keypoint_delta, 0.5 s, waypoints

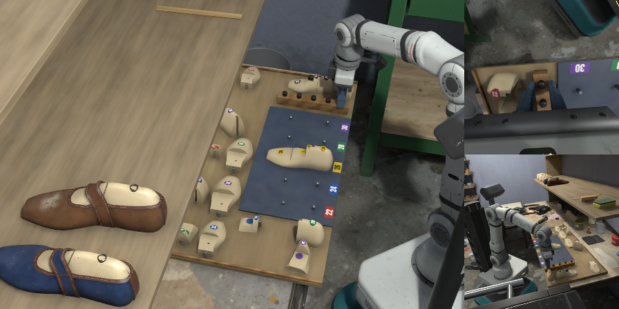R 303 1241 1487, 0 100 0, -22 0 -97, 24. Base. Camera 1293, 0 70 72, 100 0 0

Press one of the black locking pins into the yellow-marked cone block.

R500499500494500477506500523 B500500500
